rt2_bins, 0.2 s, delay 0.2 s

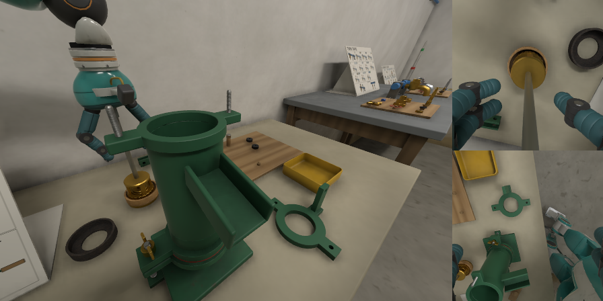R 361 -198 386, 0 1 -100, -88 -48 -1, 126, tips 0 -75 146, 12 74 147, -12 74 147. L 497 209 145, 0 1 -100, -77 64 0, 53, tips 0 35 145, 12 -35 146, -12 -34 146. Base. Head 0 30. Camera 198 -1 309, 87 0 -50, 0 -100 0

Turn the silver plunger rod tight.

0 128 128 128 128 128 128 0 128 128 128 128 128 128 128 128 128 127 127 130 133 124 167 110 128 128 128 128 128 128 128 128 128 128 128 128 128 128
